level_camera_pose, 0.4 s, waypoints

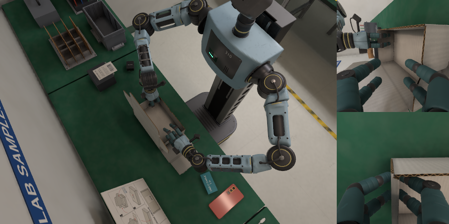R -67 1058 533, 0 100 0, 59 0 -81, 4, tips 19 -8 126, 19 13 130, -19 13 129, -19 -8 126. L 30 998 337, -55 39 74, 22 92 -31, 41, tips 19 28 131, 19 -28 131, -19 -28 131, -19 28 131. Base. Camera 1102, 2 91 40, 100 -2 0
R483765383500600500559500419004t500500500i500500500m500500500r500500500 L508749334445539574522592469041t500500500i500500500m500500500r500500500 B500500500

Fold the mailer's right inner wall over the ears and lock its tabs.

R483766383500600500559500419000t500516492i500463473m500463473r500529481 L508751334445537575522593470046t500505501r500522500
